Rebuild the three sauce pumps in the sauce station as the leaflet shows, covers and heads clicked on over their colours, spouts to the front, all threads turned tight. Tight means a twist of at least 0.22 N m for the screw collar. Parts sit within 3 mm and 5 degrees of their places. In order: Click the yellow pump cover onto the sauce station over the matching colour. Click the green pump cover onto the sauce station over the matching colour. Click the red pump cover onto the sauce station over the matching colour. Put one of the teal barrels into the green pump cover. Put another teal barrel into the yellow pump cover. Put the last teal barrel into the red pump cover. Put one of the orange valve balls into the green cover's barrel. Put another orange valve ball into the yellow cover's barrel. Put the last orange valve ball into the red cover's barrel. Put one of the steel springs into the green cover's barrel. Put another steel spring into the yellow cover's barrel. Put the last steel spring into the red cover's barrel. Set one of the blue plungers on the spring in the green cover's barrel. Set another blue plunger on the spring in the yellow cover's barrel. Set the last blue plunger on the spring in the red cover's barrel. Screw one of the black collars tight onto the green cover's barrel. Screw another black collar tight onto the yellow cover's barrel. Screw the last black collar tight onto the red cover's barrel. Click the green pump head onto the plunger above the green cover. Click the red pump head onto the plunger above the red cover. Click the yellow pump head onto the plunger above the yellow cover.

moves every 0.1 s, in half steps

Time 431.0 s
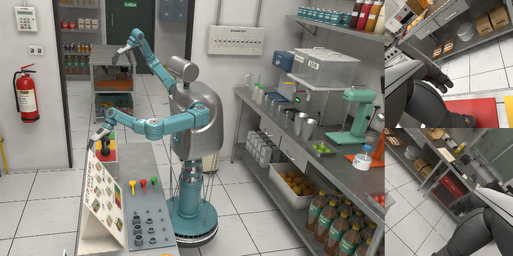C525 R391639782500600500406500466096t515488623i521606624m504606625e439646828 L386724633500600501567500574066t526494625i524413626m507413625e464675611

L538502499499494498500t493514499
L536502494499496498500t492507499
L534506506500498500500t491502499
L528510521t491497500
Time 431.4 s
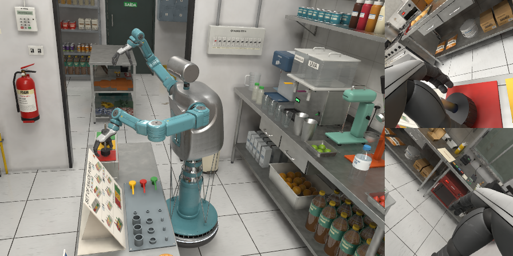C525 R391638782500600500406500466096t515488623i521606624m504606625e439646828 L393725634500600500565500576076t517504624i524413626m507413625e467674607

L517506520t496492501
Lt499491501
hold
Lt501496500
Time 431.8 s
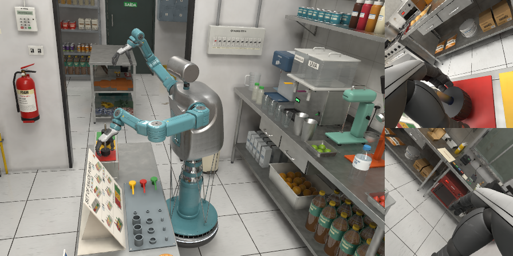C525 R391638782500600500406500466096t515488623i521606624m504606625e439646828 L395725636500600500565500576066t515494624i524413626m507413625e467675607

Li500501500m500503500
Lt501496500i500503500m500505500
Lt500495500
Lt500495500i500504500m500505500
Lt500495500i500504500m500505500
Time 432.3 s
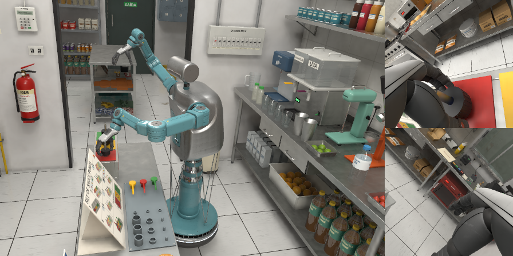C525 R391638782500600500406500466096t515488623i521606624m504606625e439646828 L395725636500600500565500576058t515490624i524416626m507418625e467675607

Lt500496500i500504500m500505500
Lt500496500i500504500m500505500
Lt500496500i500505500m500505500
Lt500496500i500506500m500505500
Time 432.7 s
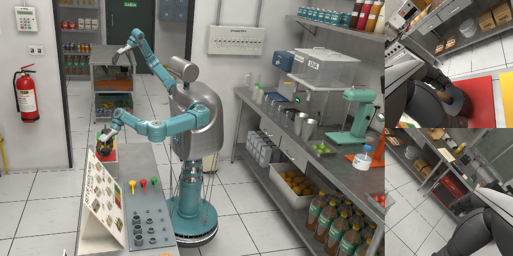C525 R391638782500600500406500466096t515488623i521606624m504606625e439646828 L395725636500600500565500576047t515485624i524422626m507425626e467675607

Lt500496500i500506500m500505500
Lt500501500i500506500m499500500
Lt500494499i499504499m500503499
Lt501481497i499509498m499509497
Lt502469492i498514496m500515495
L501500502500502500500t503467491i498516496m499516495
L500500503500514500500t503467491i498518496m500516495
